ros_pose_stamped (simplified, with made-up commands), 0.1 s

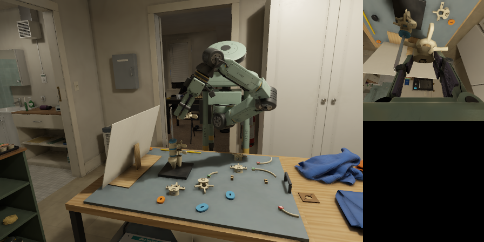R 704 -134 1186, 10 -52 -85, 98 21 -1, 47. Base. Camera 1513 111 1355, -93 -28 -24, -28 96 -4
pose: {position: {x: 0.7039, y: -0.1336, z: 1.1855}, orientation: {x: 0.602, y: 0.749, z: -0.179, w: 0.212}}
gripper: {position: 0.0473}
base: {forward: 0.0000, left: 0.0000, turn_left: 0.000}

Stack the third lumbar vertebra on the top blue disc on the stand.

pose: {position: {x: 0.6739, y: -0.1764, z: 1.2226}, orientation: {x: 0.610, y: 0.741, z: -0.182, w: 0.214}}
gripper: {position: 0.0388}
